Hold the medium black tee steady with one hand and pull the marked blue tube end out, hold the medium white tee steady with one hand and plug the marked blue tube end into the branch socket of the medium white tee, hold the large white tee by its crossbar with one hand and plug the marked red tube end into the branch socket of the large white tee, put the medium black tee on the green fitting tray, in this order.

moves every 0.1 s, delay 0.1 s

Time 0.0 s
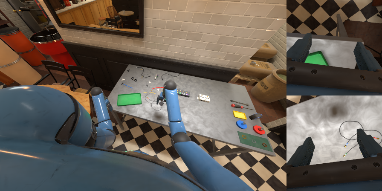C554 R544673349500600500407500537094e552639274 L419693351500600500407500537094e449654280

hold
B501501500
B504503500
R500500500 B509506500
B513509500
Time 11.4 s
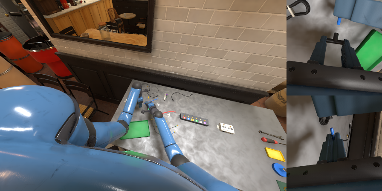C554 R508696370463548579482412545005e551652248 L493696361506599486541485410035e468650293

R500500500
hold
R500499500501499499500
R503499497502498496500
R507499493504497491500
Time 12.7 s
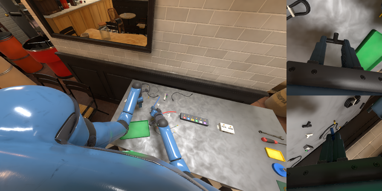C554 R524695355479550584412453505005e556656229 L493696361506599486541485410035e468650293

R524498476508486461500 L517512485505502502500
R524498476507486460500 L524522477507503503500
R525497476505487460500 L525528476508503503500
R525497475504487460500 L522529480507503502500
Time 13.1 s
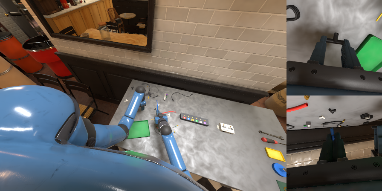C554 R535694344490549587402512482005e559657216 L500701355503600493539493408035e469652285

R524498476503487460500 L514526488504502501500
R524498477502487459500 L506521494
R524498477501487459500 L502515499
R523498477500488461500 L500511500
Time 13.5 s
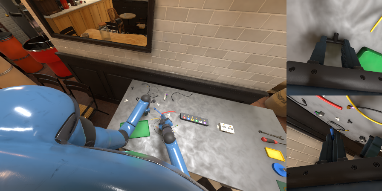C554 R546693334501546589433566466005e562655205 L506713349500600500537500407035e468654279

R521497479500490465500 L500506500
R518497483500492471500
R512498488499494479500
R507500493499497487500 L500500500500501500513
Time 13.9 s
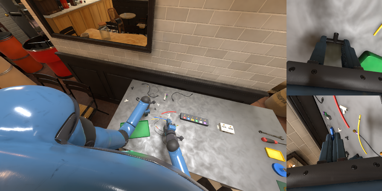C554 R555692325511542590482590460005e563653195 L506716349500600500537500407035e468654279

R504500497
R501500499500500499500 L499500500500500500500
hold
hold
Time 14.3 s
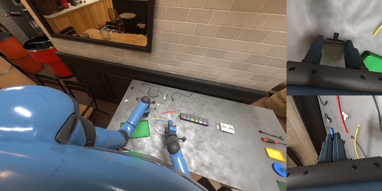C554 R557692323513542590494591459005e563652193 L506716349500600500536500407048e468654279

R500500500
hold
hold
L501492500500500500495
L502483500
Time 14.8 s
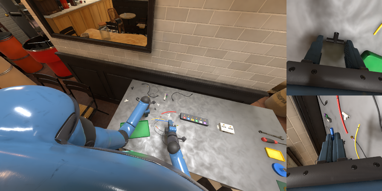C554 R557692323513542590494591459005e563652193 L506716349500600500536500407048e468654279

L509478499500503500500
L519477498500508500500
L535485497500514500500
L550494496500519500500
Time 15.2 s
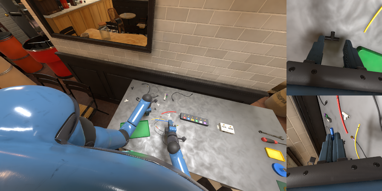C554 R557692323513542590494591459005e563652193 L511707349500600500531500405043e470654280

L559499496500523500500
L563500495500525500500
L564499495500525500500
L562499495500524500500
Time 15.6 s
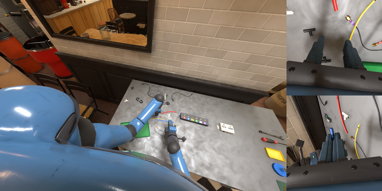C554 R557692323513542590494591459005e563652193 L535706347500600500498500400043e482649287

L557499495500522499500
L548499496500519499500
L534499497500514499500
L521500499500508499500
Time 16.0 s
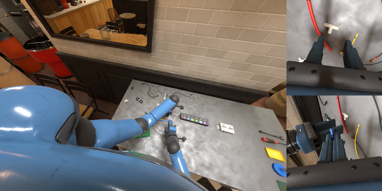C554 R557692323513542590494591459005e563652193 L560706346499600500465500406043e499639294

L509500500500504499500
hold
hold
hold
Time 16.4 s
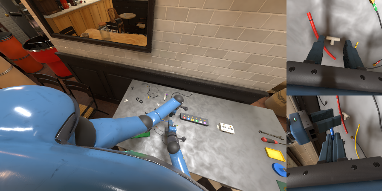C554 R557692323513542590494591459005e563652193 L565706345500600500457500409043e503636296

L500507501
L500515502
L499519501
L499519500
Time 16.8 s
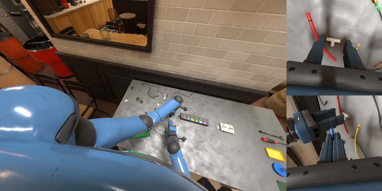C554 R557692323513542590494591459005e563652193 L565709346500600500458500409043e504635297

L500514500
L500508500
hold
hold
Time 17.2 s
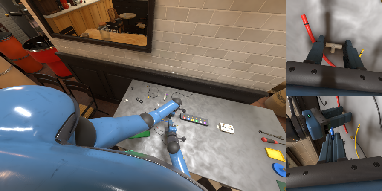C554 R557692323513542590494591459005e563652193 L565715346500600500458500409043e505633298

L500500500500500500460
L500500500500500500460
L500500500500500500460
L500500500
hold
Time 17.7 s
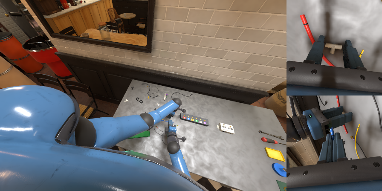C554 R557692323513542590494591459005e563652193 L565716346500600500458500409043e505633298

L500499500500500500490
L500499500500500500490
L500500500500500500490
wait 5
R495501505 L499493500
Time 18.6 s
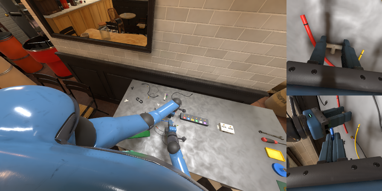C554 R557692323513542590494591459005e563652193 L565716346500600500458500409035e506633298

R489503512 L499484499500499500500
R481505521 L496471493499495501500
R475507527500499500500 L493462485497490501500
R475506527 L489465477495484501500
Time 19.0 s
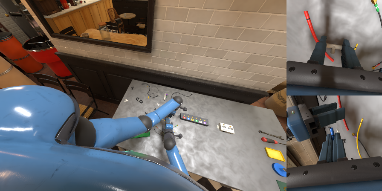C554 R551693330513541590494591459005e563654199 L564706344500600499463499407035e503636296

R479505522 L487472474495481502500
R485504515 L490483479496486502500
R491502508500500500500 L495493488497492502500
R497501503 L498498495
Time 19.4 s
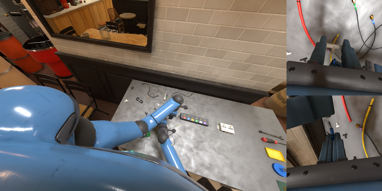C554 R543696338513541590494591459005e562656211 L560696335499600493484493402035e498642290

hold
hold
hold
R503499499
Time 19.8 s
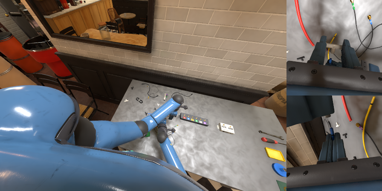C554 R542696339513541590494591459005e561656212 L560696334499600492486492401035e497642290

R507498498
R509498498
R510499498
R508500498
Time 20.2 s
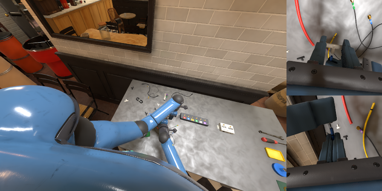C554 R545695338512541590494591459005e561656211 L560696334499600492486492401035e497642290

R506500499
R504500499
R504500499 L499500500
R505499499
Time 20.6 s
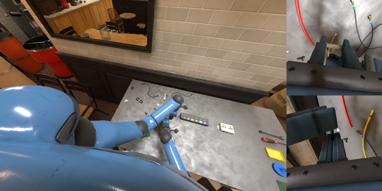C554 R548696338512541590494591459005e561656209 L560696334499600492486492401035e497642290

R506499499500501500500 L498500500500500501500
R507500499500502499500 L496500500500500502500
R506500499
R506500498 L494501501500500502500
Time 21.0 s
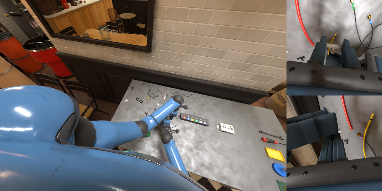C554 R549695338513541590494591459005e561656209 L560695334499600492485492401035e497642290

R506500498499502499500 L493501501500500503500
hold
R504500499
R504501499500501500500 L498501501501499501500
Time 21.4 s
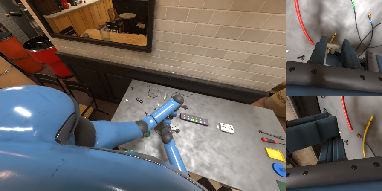C554 R550695338513541590494591459005e561656208 L559695334498600492485492401035e497642290

R503500499500500500500 L500501500500499500500
R501500499500499500500 L501501500500500499500
R499500500 L501500500500500499500
L501500500
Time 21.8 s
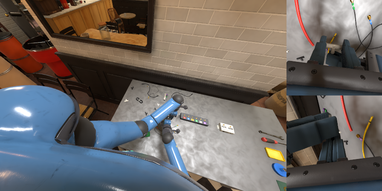C554 R550696337512541590495591459005e561656208 L560696334499600492486492401035e497642290

R499499500500500501500
hold
hold
hold
